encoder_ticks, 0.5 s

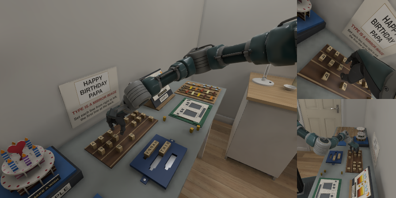R joints 63 42 -85 96 31 -70 82, 599 -148 866, 0 0 -100, 96 -28 0, 21, tips 15 22 124, 15 72 125, 6 43 74, -10 40 66, -21 39 60. Torso joints 750. Base. Camera 344 265 1284, 24 -84 -49, -96 -28 1
2763,2524,1083,3140,2400,1246,2978,21,15,22,124,15,72,125,6,43,74,-10,40,66,-21,39,60,750,0,0,2048

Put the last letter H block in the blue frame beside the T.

2754,2509,1082,3103,2391,1270,2972,21,15,21,124,15,72,126,6,43,74,-10,40,65,-21,39,60,750,0,0,2048
